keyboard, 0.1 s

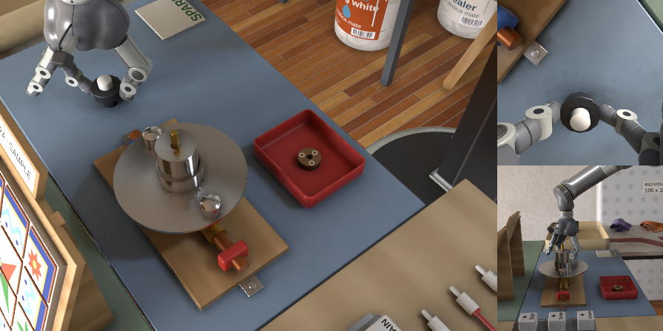R -222 638 625, 0 100 0, -98 0 21, 41, tips 0 -33 175, 30 108 170, 0 31 177, -30 108 169. Camera 1515, 0 80 59, 100 0 0

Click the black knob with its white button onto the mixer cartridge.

> r4 x15 ring 0 -3 2
